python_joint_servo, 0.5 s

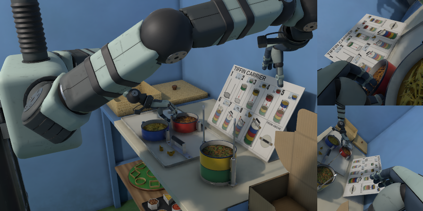R joints 133 34 39 55 20 -73 -92, 598 -245 421, 6 15 -99, 31 94 16, 81, tips 13 -10 103, 18 89 104, 3 90 105, -11 90 102. L joints 88 37 -17 58 -71 16 -48, 569 394 58, 43 -22 -88, -77 41 -48, 17, tips 13 -24 104, 17 -54 105, 3 -54 106, -11 -54 102. Torso joints 778. Base. Camera 82 -872 654, 30 88 -36, 94 -34 -6
right.servo_j([2.317, 0.590, 0.681, 0.966, 0.350, -1.268, -1.597])
right.gripper.move(0.081)
right.move_thumb(0.013, -0.010, 0.103)
right.move_index(0.018, 0.089, 0.104)
right.move_middle(0.003, 0.090, 0.105)
right.move_ring(-0.011, 0.090, 0.102)
left.servo_j([1.543, 0.649, -0.294, 1.017, -1.234, 0.274, -0.839])
left.gripper.move(0.017)
left.move_thumb(0.013, -0.024, 0.104)
left.move_index(0.017, -0.054, 0.105)
left.move_middle(0.003, -0.054, 0.106)
left.move_ring(-0.011, -0.054, 0.102)
torso.move(0.778)
base.move(0.000, 0.000, 0.000)

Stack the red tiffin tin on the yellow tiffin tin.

left.servo_j([1.510, 0.649, -0.274, 0.984, -1.229, 0.278, -0.831])
left.gripper.move(0.010)
left.move_thumb(0.013, -0.028, 0.104)
left.move_index(0.018, -0.050, 0.105)
left.move_middle(0.003, -0.048, 0.105)
left.move_ring(-0.010, -0.050, 0.103)
